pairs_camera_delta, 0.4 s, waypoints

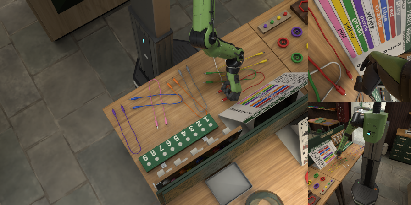R 354 -29 1761, -43 61 67, 50 78 -38, 9, tips 17 30 106, 18 64 108, 6 43 74, -10 40 66. Base. Camera 2512, -6 -36 -93

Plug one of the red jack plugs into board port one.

position x=+0 y=+3 z=+1 rotation rx=-0.9 ry=-1.0 rz=+1.4 grip=-1 thumb thumb_x=+0 thumb_y=+0 thumb_z=+0 index index_x=+0 index_y=+0 index_z=+0 middle middle_x=+0 middle_y=+0 middle_z=+0 ring ring_x=+0 ring_y=+0 ring_z=+0 | base forward=+0 left=+0 turn_left=+0.1
